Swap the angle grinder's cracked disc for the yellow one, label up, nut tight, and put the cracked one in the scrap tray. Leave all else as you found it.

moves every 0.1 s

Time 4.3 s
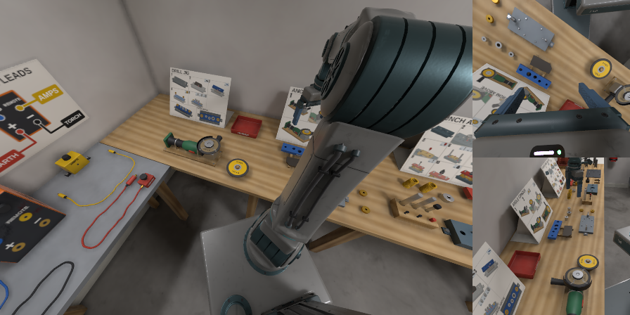C552 R569599371500600500404500472110e538522291

hold
R493503501500504500500
R483507503500511500500
R467514507500520500500
R453520509500530500500
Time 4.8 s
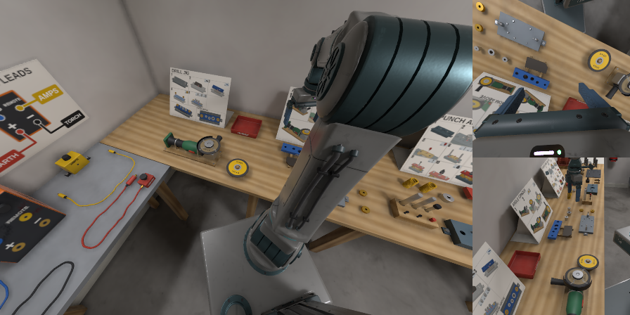C552 R560603373500600500400500492110e537522291

R444525511500536500500
R441526512500539500500
R440526512500539501500
R439526512500540501500
R439526511501540500500
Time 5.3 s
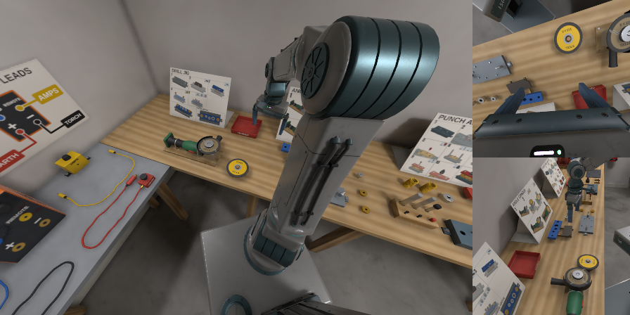C552 R530616378500600499418500557110e534523297

R439527511501540500500
R440527511500539501500
R440526512500539501500
R440526512500540501500e487512533
R439526511501540500500e483514534
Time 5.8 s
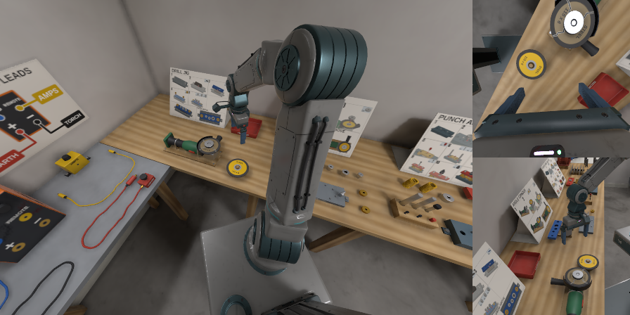C552 R499630384500600500473500596110e529528312

R440526511500540500500
R440527512500539500500
R443526511501537500500
R448523510501535500500
R460517507501528501500
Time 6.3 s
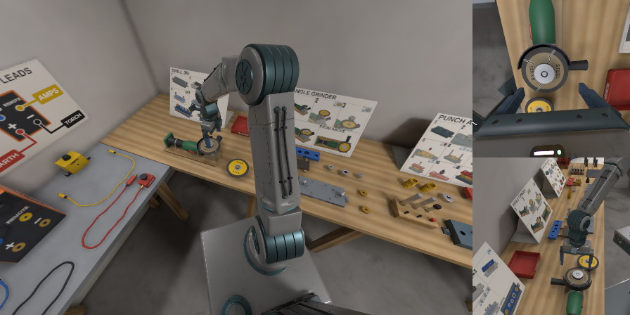C552 R471642390501600500536500593110e514537327

R473511505500518501500
R487506503500509500500
R495502501500504500500
R498501500
hold
hold
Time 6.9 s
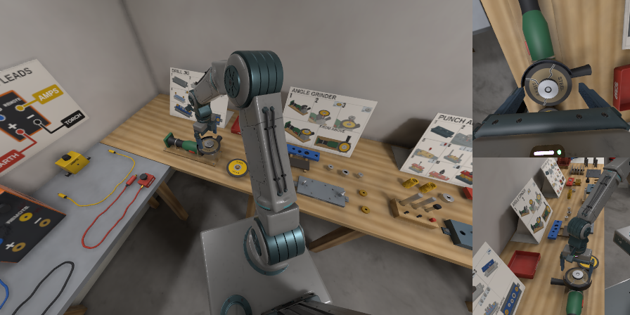C552 R465645391500600500548500588110e508540330

R500506496501500500460
R500512492501500500460
R500515492500500500469
R501513496
R501509499
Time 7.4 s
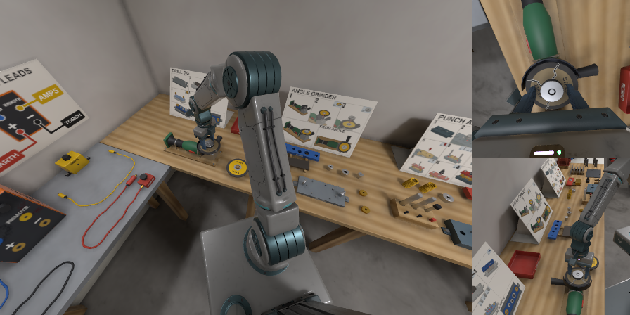C552 R465650388500600500548500588062e508541330

hold
hold
R500500500500500500460
R500500500500500500460
R499500499500500500490
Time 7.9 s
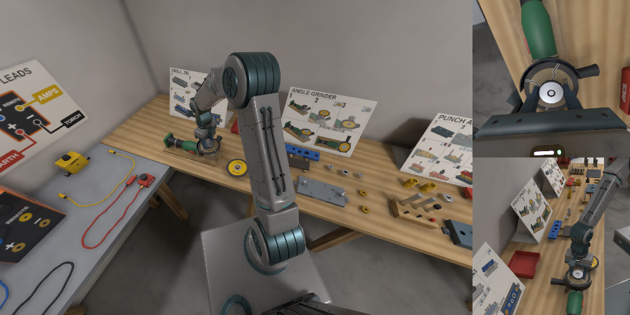C552 R465651388500600500548500588047e507541331

R499500499500500500490
R499500499500500500490
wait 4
R499500499500476500500e509502505
R499500499500452500500
R499500499500439500500
R499500500500438500500
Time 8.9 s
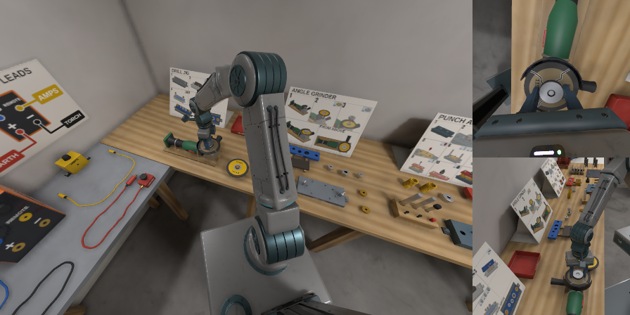C552 R465651388500600500497500600047e512542333

R499500500500438500500e518506512
R499500500500438500500
R499500501499439500500
R499500501499439500500
R498500501500438500500e519511513
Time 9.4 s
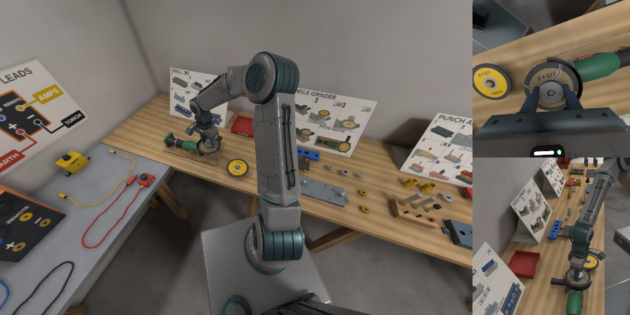C552 R466651388500600500410500544047e520545339

R498500501500438500500
R497500501500438500500
R497500501500438500500e518513514
R497501501500438501500
R496501501500438501500
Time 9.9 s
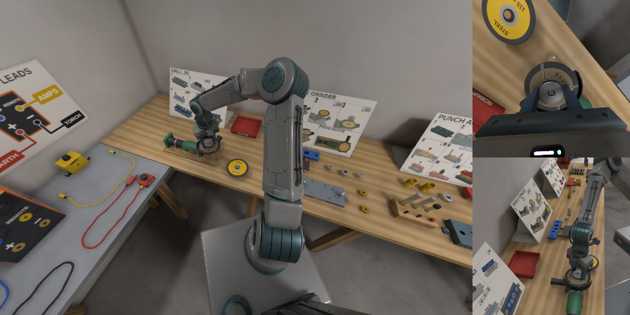C552 R466651388501600500419501441047e529551345

R496501501500438501500e516517513
R495501501500438501500e517519514
R495501500500439501500e516520514
R495501500499439501500e515520514
R494501499499438501500e514521513
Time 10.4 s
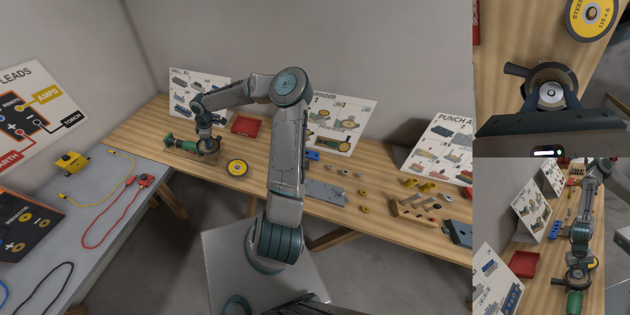C552 R466650388501600501513501401047e537559351

R494501499499437501500e513521513
R494501498499438501500e512522512
R495501498499438501500e511522512
R495501497499438501500e509522511
R495501497499438500500e508522511
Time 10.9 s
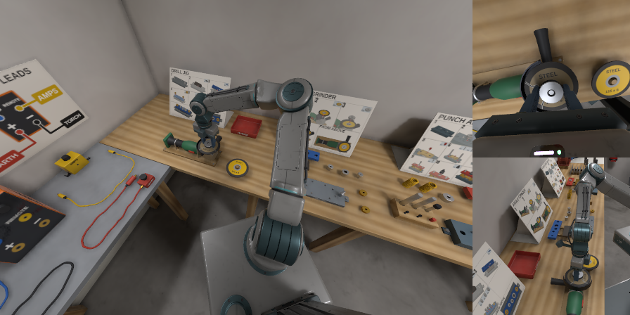C552 R466650389500600501594500466047e544569356

R496501497499438500500e507522510
R496501497499438500500e506521510
R496501497499438500500e505520509
R497501497499442500500e503519508
R497501497499462500500
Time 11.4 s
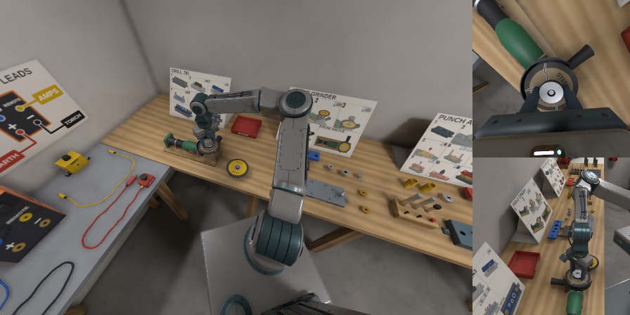C552 R466650389500600501576499565047e547579360

hold
R497502497499497500500
hold
hold
R499500500500500500500
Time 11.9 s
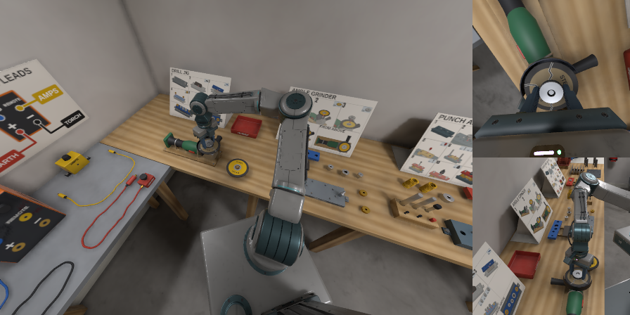C552 R466650389500600501565499576047e547580361

hold
hold
hold
R500500500500500500500
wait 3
R500500500500505500510
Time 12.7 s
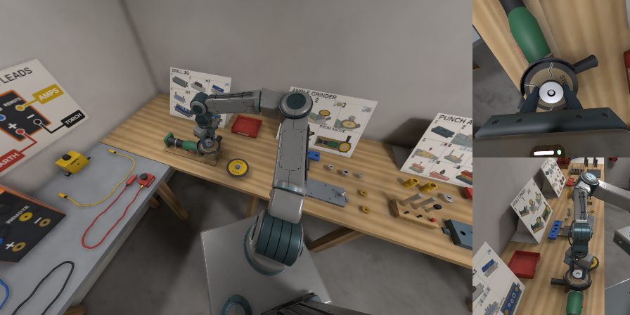C552 R466650389500600501565499576047e548580361

R499501499499526500500
R498501498499549500500e494487496
R498501498500562500500
R499500499500564500500e493482492
R500500500500564500500
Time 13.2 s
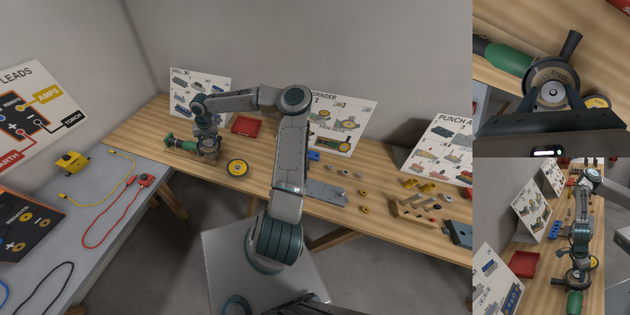C552 R465651388500600500600500508057e545573358

R500500500500564500500e492481491
R500499500500564500500
R500499500500563500500e490481490
R501500500500563500500
R500500500500564500500
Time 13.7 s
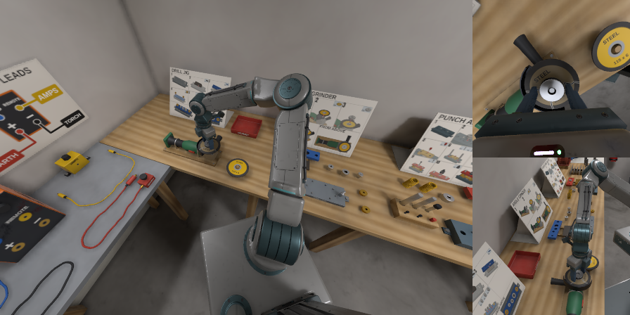C552 R465650388500600500551500414057e540563353

R500499500500564500500e486481489
R499499500500563500500
R500500500499563500500
R500500500500564500500e484484488
R500500500500564500500
